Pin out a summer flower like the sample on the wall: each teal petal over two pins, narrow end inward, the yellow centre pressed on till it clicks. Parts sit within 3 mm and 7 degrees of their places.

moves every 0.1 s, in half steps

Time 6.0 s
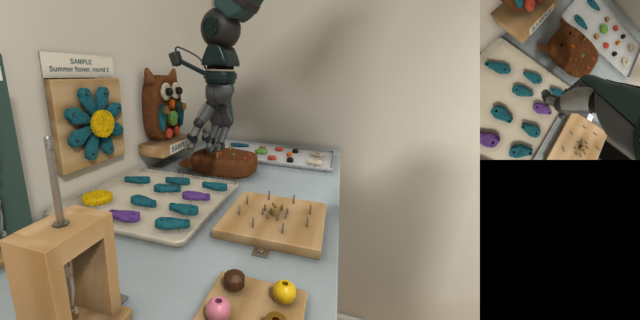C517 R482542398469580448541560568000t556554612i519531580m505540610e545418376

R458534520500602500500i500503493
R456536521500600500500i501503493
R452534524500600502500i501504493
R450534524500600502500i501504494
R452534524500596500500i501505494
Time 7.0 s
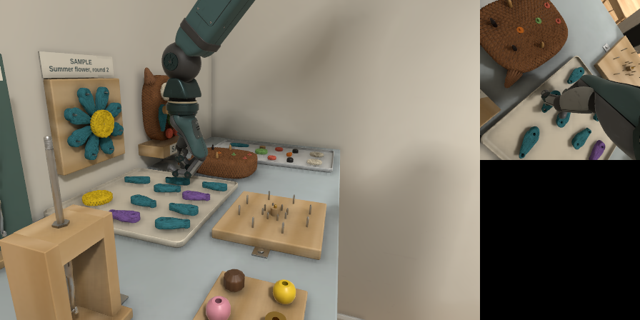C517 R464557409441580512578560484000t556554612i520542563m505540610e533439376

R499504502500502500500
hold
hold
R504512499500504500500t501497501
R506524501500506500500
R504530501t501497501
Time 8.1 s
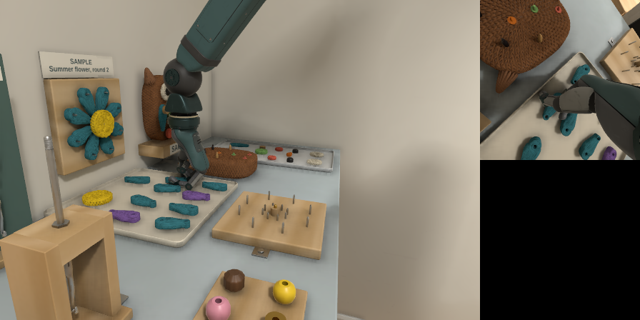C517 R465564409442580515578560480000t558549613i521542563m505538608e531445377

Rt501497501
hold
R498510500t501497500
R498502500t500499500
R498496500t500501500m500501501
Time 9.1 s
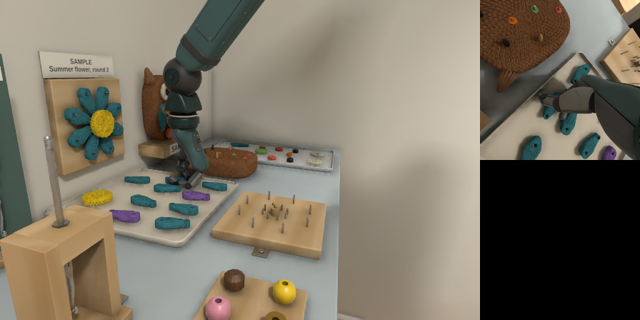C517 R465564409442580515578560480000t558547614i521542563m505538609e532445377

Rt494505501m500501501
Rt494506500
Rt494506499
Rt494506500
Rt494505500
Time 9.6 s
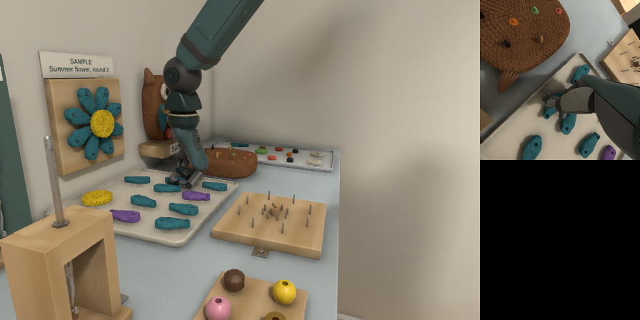C517 R465563409442580515578560480000t550553615i521542563m505540610e532444377

hold
Rt495502501m500501499
Rt496500501
Rt497498502
Rt497497502
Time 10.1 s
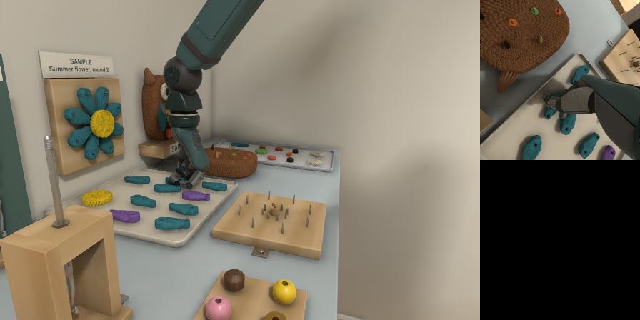C517 R465563409442580515578560480000t549552616i521542563m505541609e532444377

Rt497497502m500499501
Rm500498500
Rt500493503m500498500
Rt503491503
Rt501494502
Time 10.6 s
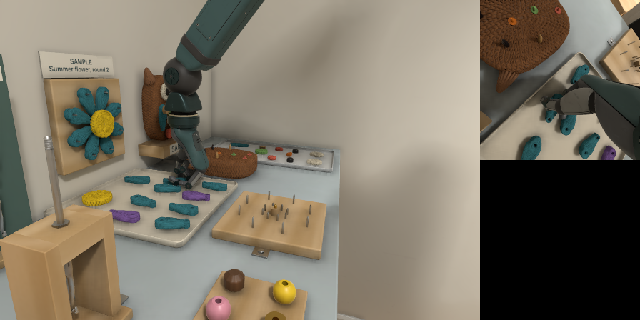C517 R465564409442580515578560480000t549544619i521542563m505539609e532444377

Rt501497500m500501500
Rt501498500
Rt501500500
Rt500502499
Rt500501500
Rm500501501
Rt500501500
Rt501500500
hold
Rt500499500
Rt504505497
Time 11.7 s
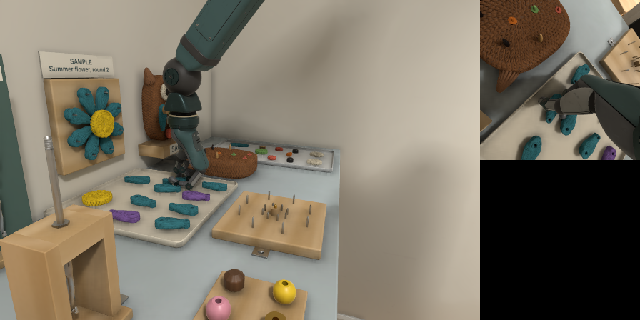C517 R465564409442580515578560480000t551542619i521542563m505540610e532445377

R500482500t506510493m501500500
R500460500
R500462500
R502482500t500503498m499500500
hold
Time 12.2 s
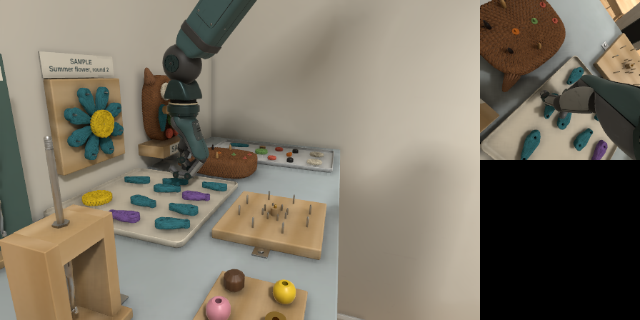C517 R465558409442580515578560480000t557552612i521542563m505540610e533440377

hold
hold
R500500500500496500500
R500500500500494500500
hold
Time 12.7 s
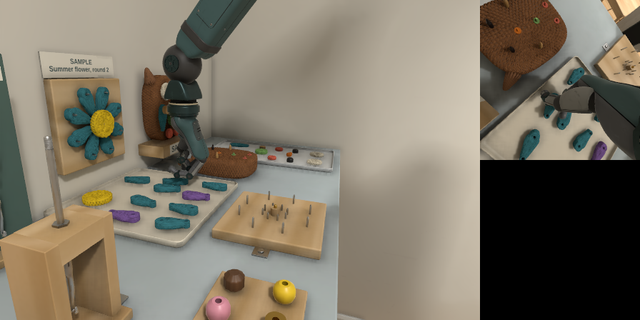C517 R465558409442580513578560482000t556553612i521542563m505540610e533440377

R500500500500498502500
hold
hold
R498502499500474500500t501497501
R498504499500452500500
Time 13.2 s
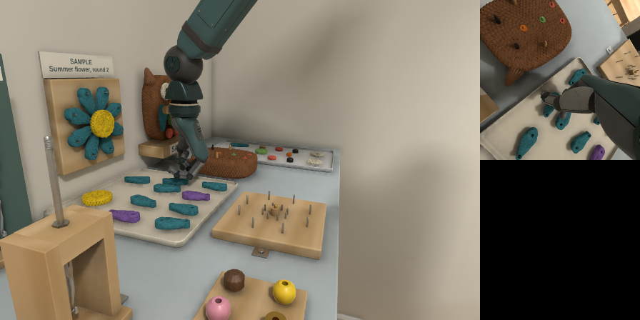C517 R464558408440580506579560492000t557552613i521542563m505540610e533440377

R498506499500462500500t501497501
R500510500500484500500t501498501
R500514500
R500518500t500498500
R500518500t501498500
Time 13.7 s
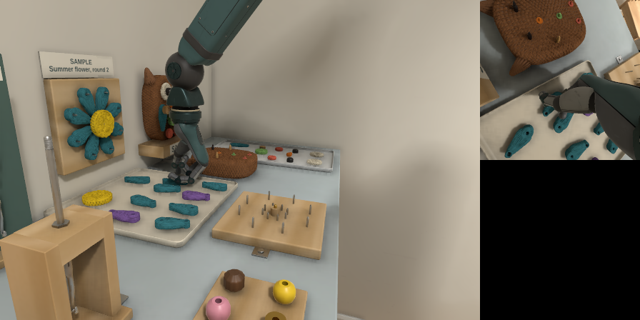C517 R464561408440580499580560502000t558549613i521542563m505540610e533442378

R500518500
Rt501500500
R500504500
hold
Rt500499500
Rt494505501
hold
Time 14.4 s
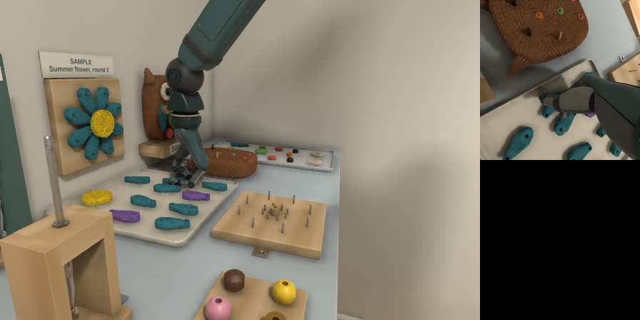C517 R464563408440580499580560501000t558549614i521542563m505540610e532444378

Rt494505501
Rt494501501
Rt495499502
Rt495498502
Rt495499502
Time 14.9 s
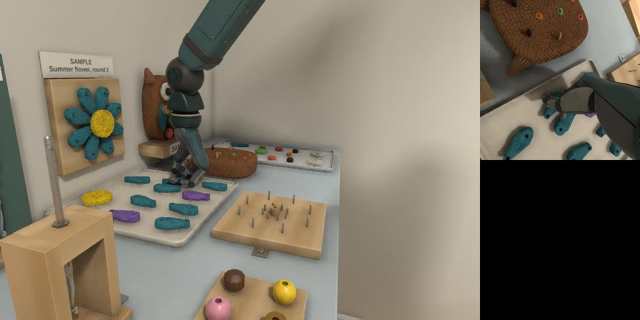C517 R464563408440580499580560501000t550551616i521542563m505540610e532444378

Rt494500501
Rt494501501m500500499
Rt494503500
Rt494506499
Rt494507499m500499500
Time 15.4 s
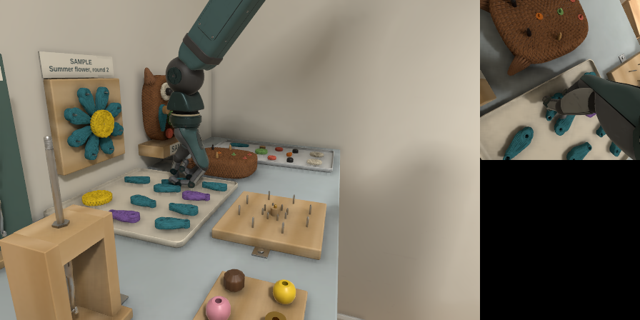C517 R464563408440580499580560501000t546549618i521542563m505540609e532444378

hold
Rt496505499m500498500
R502494500
R502484500
R500470500
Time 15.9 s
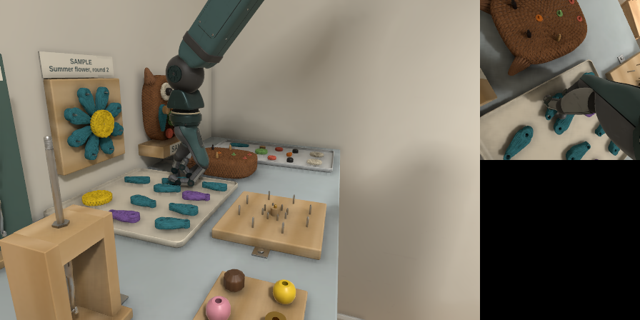C517 R464562408440580499580560502000t545552617i521542563m505539610e532442378

R502460500500498500500
R513456493500482498500
R529460485500462498500
R545476475500438500500m500502500
R558490466500420500500
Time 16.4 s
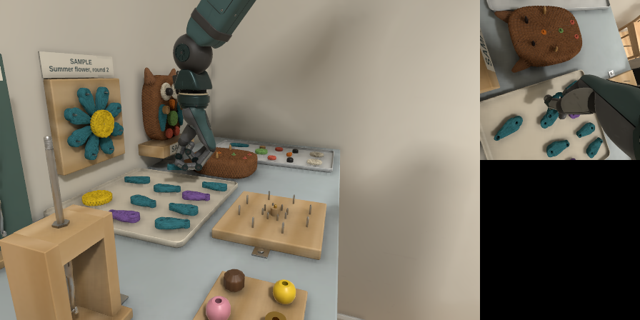C517 R470552405442580484577560521000t545553617i521542563m505539610e536431377

R563498462500410500500m500502500
R563500462500408498500
R561500463500408498500m500499500
R561500461500406500500m500498500
R559500461500406500500
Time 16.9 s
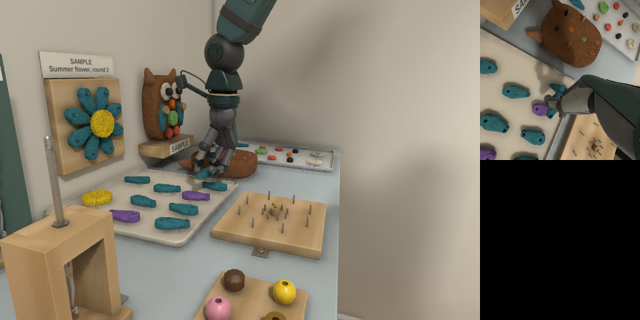C517 R487552394471580447539560570000t545553617i521542563m505541610e541422376

R557500462500404498500
R554500460500404498500
R554500458500402500500
R553500456500400500500
R551502457500402500500
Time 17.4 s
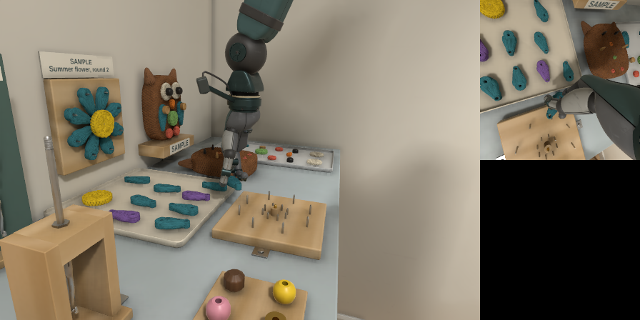C517 R503552383521580444472560575000t545553617i521542563m505540610e544417373

R541504464500418500500
R530506472500438498500
R515506486500466498500
hold
R502500500
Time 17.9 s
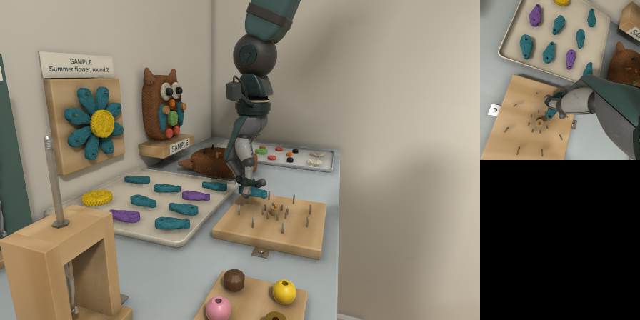C517 R510554378544580458442560555000t545553617i521542563m505540610e544416371

hold
hold
R502502500500506500500
R506502499500514500500
R507504496500518500500
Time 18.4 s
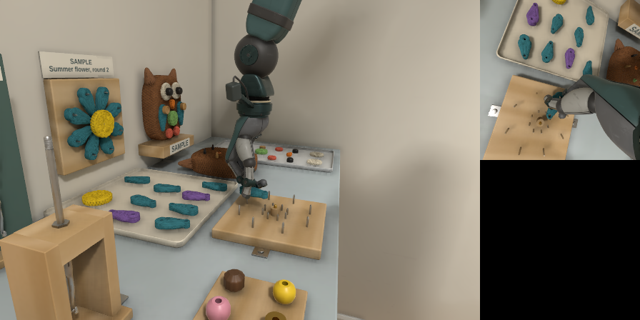C517 R511554377542580456445561557000t545553617i521542563m505540610e544416371

R505504497500516502500
R504506499500510502500
R502508500
R500512500
R500514500
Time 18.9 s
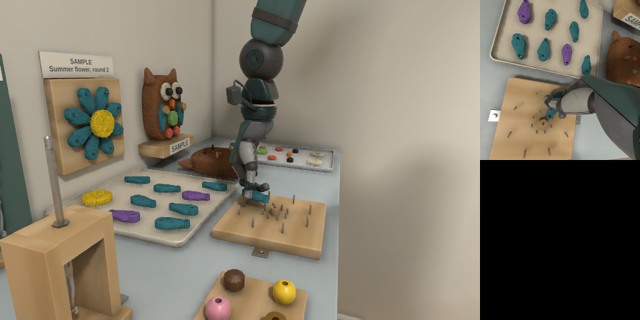C517 R511556377538580454449560562000t545553617i521542563m505540610e544416371

R500516500
R500516500
R500510500
hold
hold
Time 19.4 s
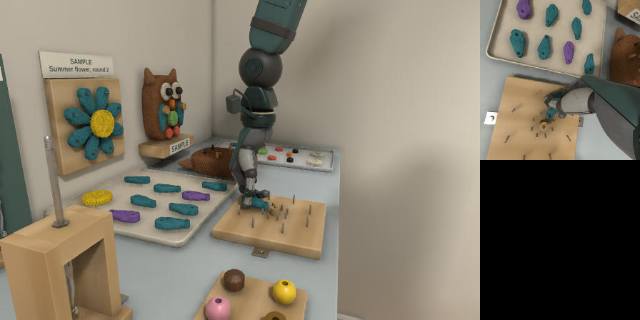C517 R511559377538580454449560562000t545553617i521542563m505540610e542419372

Rt504491503m500499499
hold
Rt502492503m500499498
Rt502494501
Rt502496500
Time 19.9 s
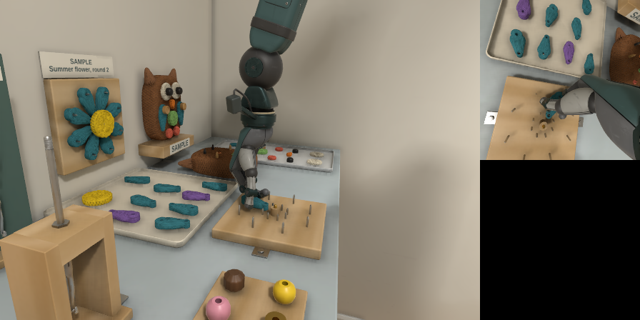C517 R511559377538580454449560562000t548543620i521542563m505539608e542419372

Rt502498500m500501501
Rt502501499m500501502
hold
Rt502501499
hold
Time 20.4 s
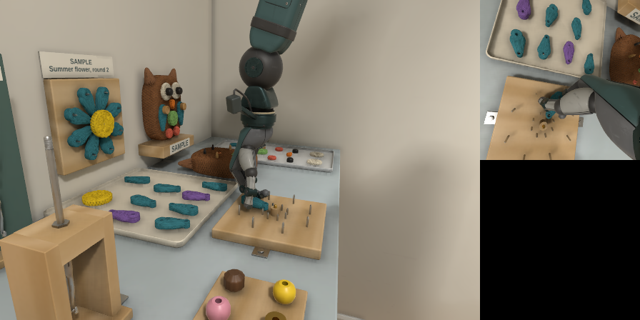C517 R511559377538580454449560562000t551542619i521542563m505540610e542419372

hold
R498500507t510500497
R495498512m501500499
R492494516
R492488518t501504498
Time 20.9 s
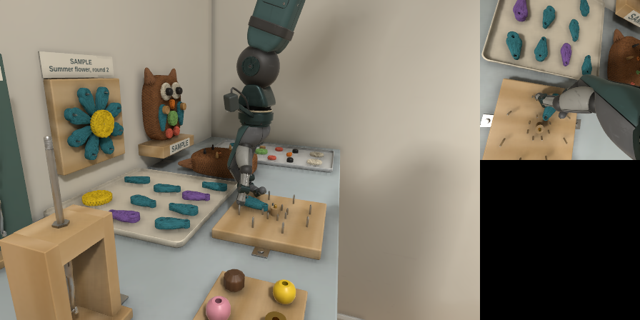C517 R510558379538580454449560562000t561542616i521542563m506540609e542419373

R494478516t497508497m499500500
R491470513500498500500t496509497
R473472498500486500500
R450482481500470500500t498504498
R421494461500452500500
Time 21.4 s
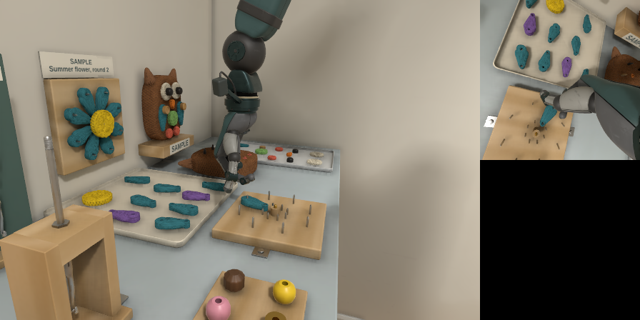C517 R503552379544580459441560554000t557552613i521542563m505540609e543417371

R397498448500440500500
R386500443500434500500
R390502444500436500500
R413510455500450500500
R441520469500466500500
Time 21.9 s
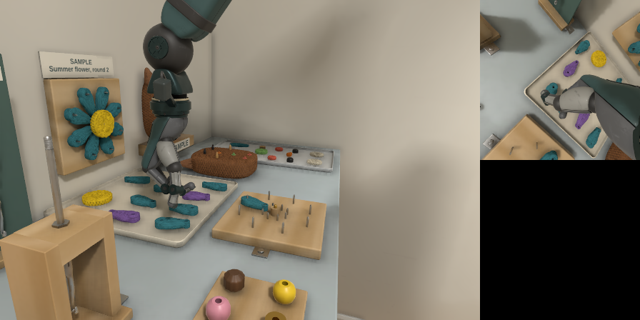C517 R478553367559579486423561518000t557553612i521542563m505540609e532429360

R467526483500482502500
R482528492500490502500
R493518496
R498508499
hold
hold
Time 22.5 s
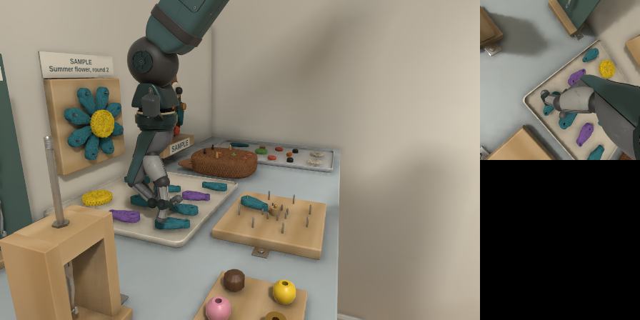C517 R475558365560580490421560513000t557553612i521542563m505540609e529436359

R500512502500498500500t501497500
R499526502500496500500t501497500
R498530500500496500500
R500522500
R500510500t500501500
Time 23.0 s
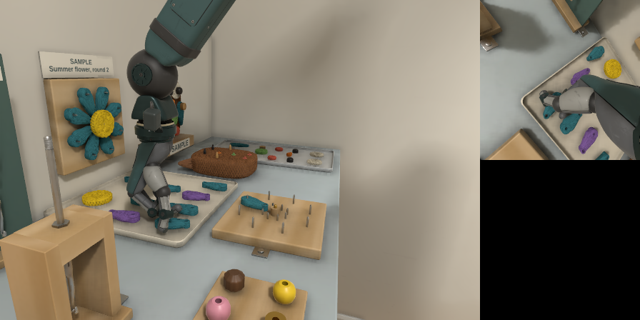C517 R474563365560580492421560511000t558550612i521542563m505540609e527440359

hold
Rt500501500
Rt500499500
Rt494504500
hold
Rt494505500
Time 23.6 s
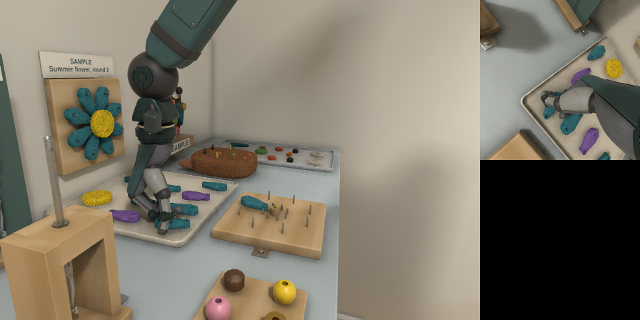C517 R474563366560580492421560511000t553553612i521542563m505540609e527440359

Rt494503500
Rt494502500
Rt494502501m500500501
Rt494503500
Rt494504500
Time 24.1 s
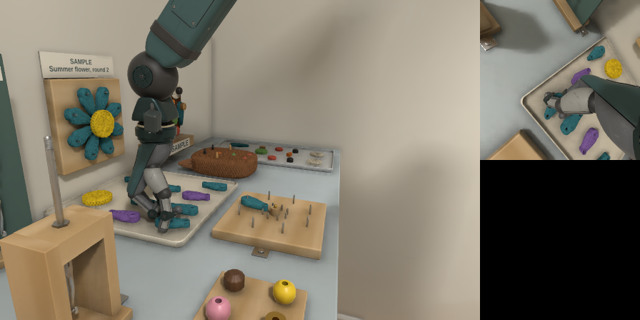C517 R474563365560580492421560511000t548555613i521542563m505540610e527440359

hold
Rt496503499m500499499
Rm500498498
hold
hold
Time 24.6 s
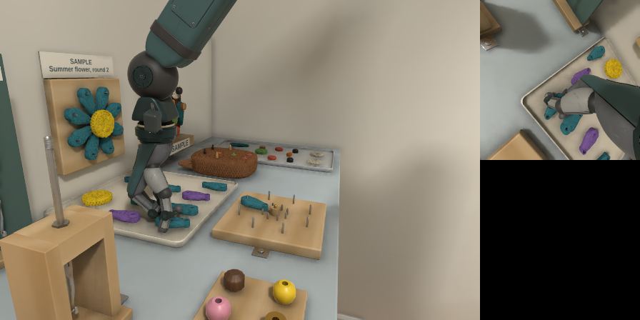C517 R474563365560580492421560511000t547556613i521542563m505539609e527440359

R502494500
R500484500
R500470500
R504460501
R521456503
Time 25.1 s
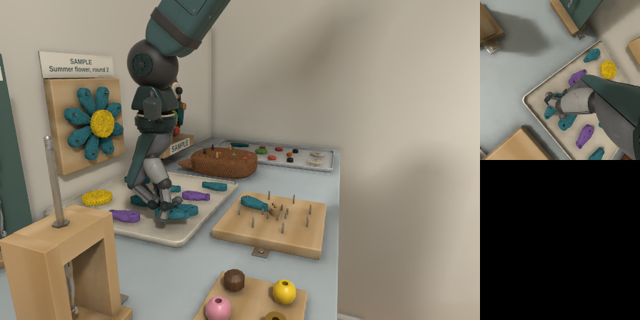C517 R475558365560580492421560511000t547557612i521542563m505539609e529436359

R543458506
R570472510
R592488513
R603500517
R602504515500502498500
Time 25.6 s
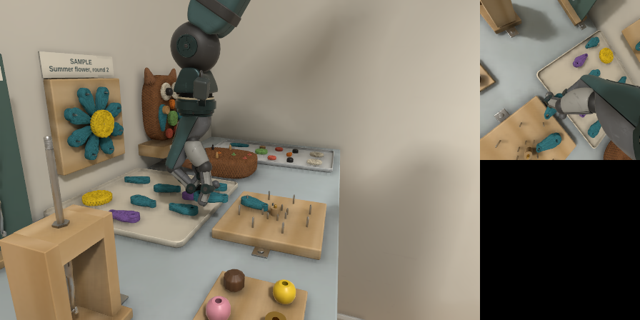C517 R493552368559580492421560511000t547557612i521542563m505539609e536422361

R585504511
R562506508500502500500
R532506505
hold
R500500500500500498500
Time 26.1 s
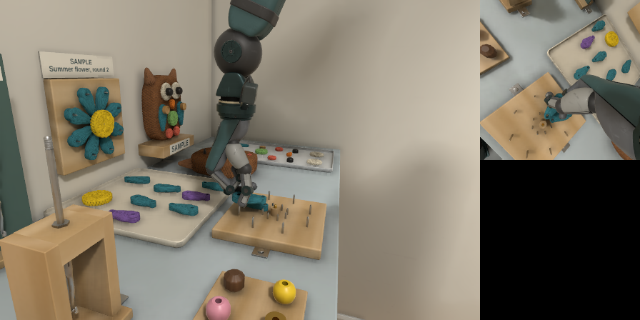C517 R507553370559580491421560512000t547557612i521542563m505539609e540417363

hold
hold
R500502500500490500500
R500502500500480500500
R500504500500474500500
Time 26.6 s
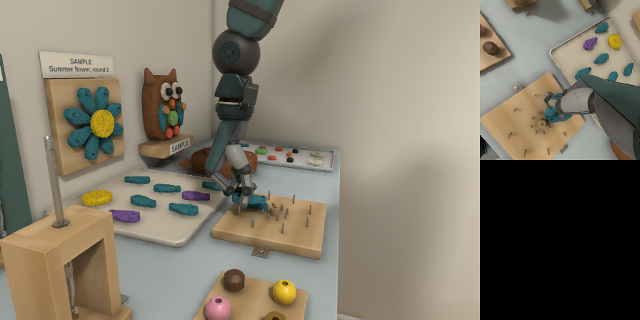C517 R506554370560580495421560507000t547557612i521542563m505539609e540417363

R500504502500476500500
R500506502500484500500
R500508500
R500512500
R502512500
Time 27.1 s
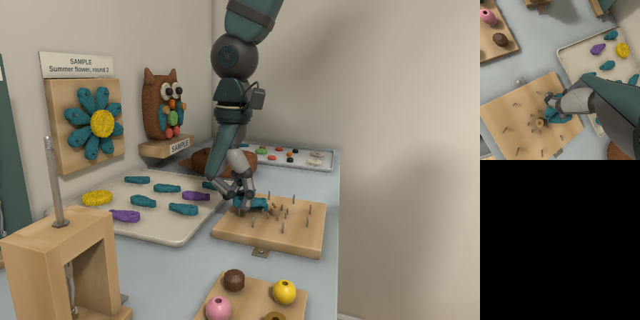C517 R506555371560580502420560497000t547557612i521542563m505539609e539419363

R500512500
R500508500
R500506500
hold
hold
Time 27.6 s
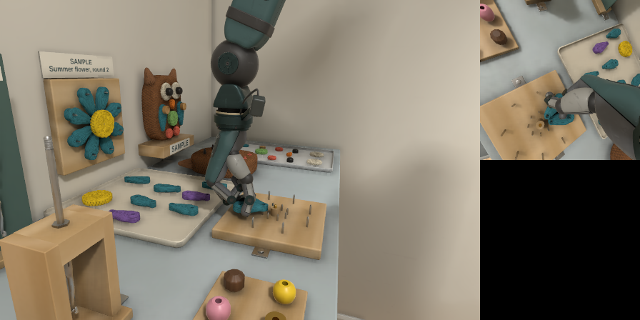C517 R507558371560580502420560498000t547557612i521542563m505539609e538420363

hold
Rt504492503
hold
Rt504492503
Rt504492503m500501501
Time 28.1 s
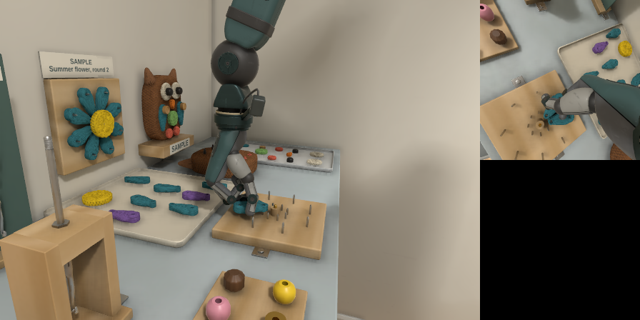C517 R507557371560580502420560498000t551549615i521542563m505538608e538420363

Rt504495501
Rm500502501
Rt503500499m500502501
Rm500502501
Rt502501499
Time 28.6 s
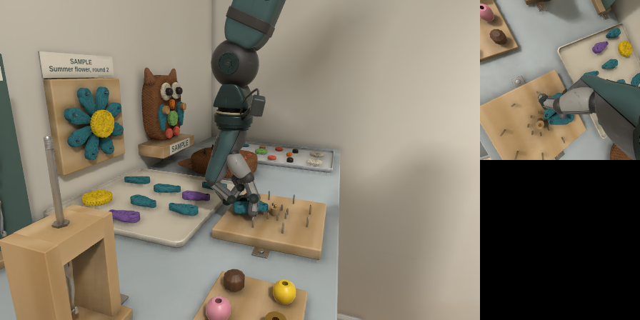C517 R507557371560580502420560498000t556545615i521542563m505540609e538420363

Rt502501499m500500501
Rt503500499
Rm500499500
Rt502500499m500499499
Rt502501499m500499499
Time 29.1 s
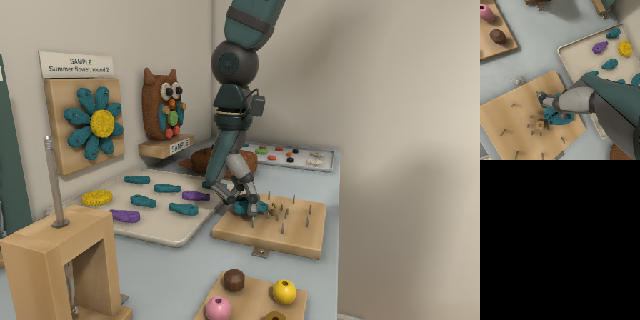C517 R507557371560580502420560498000t559546614i521542563m505538609e538420363

R496498501t503500499m501499499
R491498504t503500499m501500500
R485496506t504500498m501501500
R483492506t500503499m500501501
R483484506t496505500m499502501
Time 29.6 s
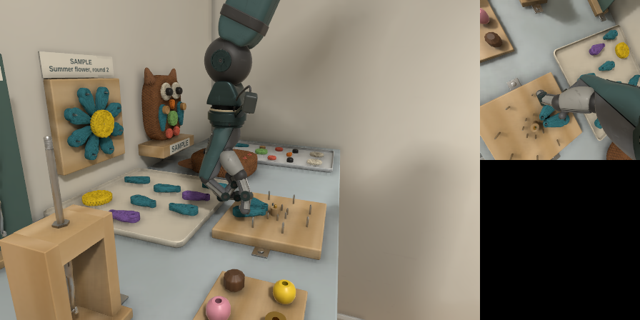C517 R503556372560580502420560498000t562547612i521542563m506539609e538421363

R485472506t495506500
R478474509500504500500t495505500
R462484513500514500500
R440496523500526500500
R415500531500538500500
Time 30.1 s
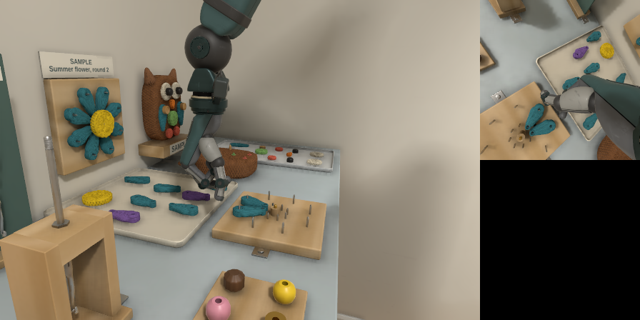C517 R493552375560580494421560508000t557552613i521542563m505540609e537422364

R400500536500546500500
R394500538500548502500
R393500536500546502500
R395500535500546502500
R408506530500540502500
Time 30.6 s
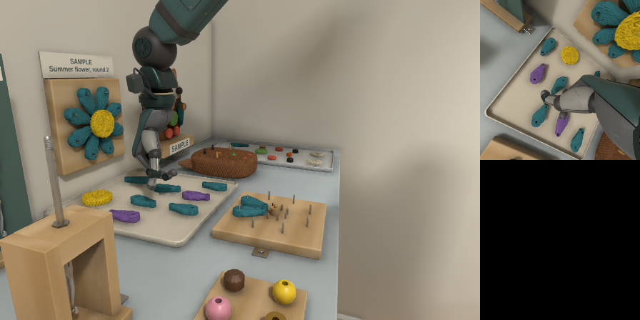C517 R466552383553580470431560539000t556553612i521542563m505540609e530439368

R433516522500528502500
R458524514500518502500
R477528508500510502500
R487524505500506500500
R494512501500502500500
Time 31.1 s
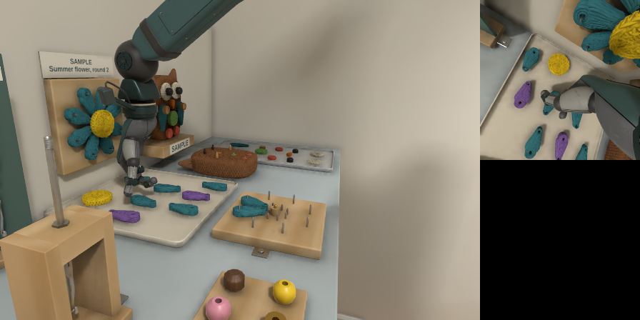C517 R458558386549579464436561547000t556553612i521542563m505540609e527455370

hold
hold
hold
R500514500500496500500t501497501
R500526500500494500500
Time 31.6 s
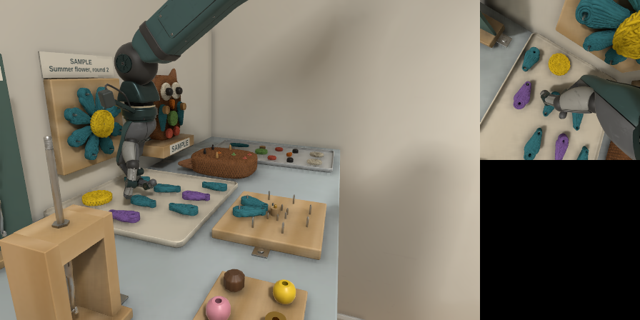C517 R458559386549580465435560546000t557552613i521542563m505540609e526456370

R500530500500494500500
R500522500t501497500
R502512500t501497500
hold
Rt501500500
Rt500501499
Rt493506500
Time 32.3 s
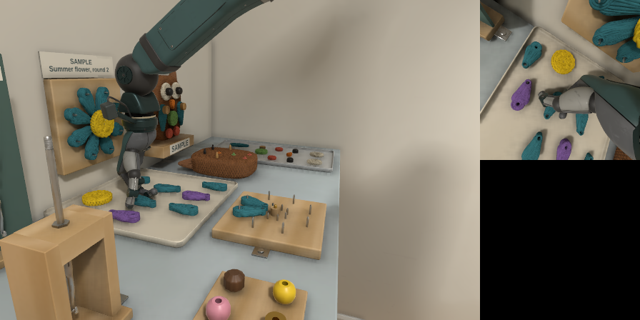C517 R458563386550580466434560545000t558548613i521542563m505540609e526460370

Rt493506500
Rt494506500
Rt494503500
Rt494502501
Rm500500501
